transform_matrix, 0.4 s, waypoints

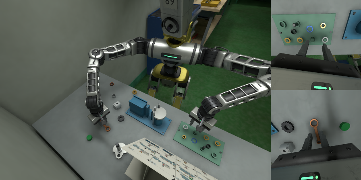R 535 -286 57, 0 0 -100, 93 -36 0, 26. L 389 231 97, -1 0 -100, -44 -90 1, 45. Base. Camera 786 74 764, -60 -29 -75, -38 92 -5
right matrix: 0.356 0.934 0.004 0.535 0.934 -0.356 0.002 -0.286 0.004 0.003 -1.000 0.057; gripper: 0.026
left matrix: 0.897 -0.441 -0.007 0.389 -0.441 -0.897 -0.003 0.231 -0.004 0.006 -1.000 0.097; gripper: 0.045
base: 0.000 0.000 0.000

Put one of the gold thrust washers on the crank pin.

right matrix: 0.356 0.934 0.004 0.535 0.934 -0.356 0.002 -0.286 0.003 0.003 -1.000 0.057
left matrix: 0.933 -0.359 0.001 0.392 -0.359 -0.933 0.001 0.307 0.000 -0.001 -1.000 0.058
